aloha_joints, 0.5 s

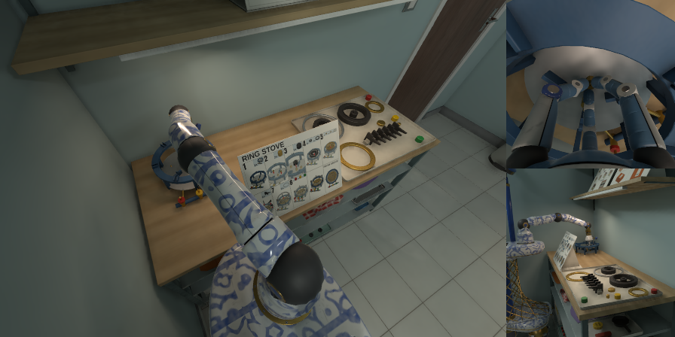R joints -17 76 -32 43 34 63 162, 714 66 847, 7 1 -100, -98 -21 -7, 10, tips 0 -12 146, 12 3 146, -14 4 148. Torso joints 582. Base. Camera 6 117 1599, 55 -28 -79, -46 -89 0
[-0.292, 1.324, -0.553, 0.750, 0.599, 1.106, 2.821, 0.07, 0.000, -0.012, 0.146, 0.012, 0.003, 0.146, -0.014, 0.004, 0.148, 0.582, 0.000, 0.000, 0.000]

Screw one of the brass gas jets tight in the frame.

[-0.294, 1.315, -0.552, 0.757, 0.599, 1.111, 2.820, 0.17, 0.000, -0.022, 0.147, 0.014, 0.013, 0.146, -0.016, 0.009, 0.146, 0.582, 0.000, 0.000, 0.000]
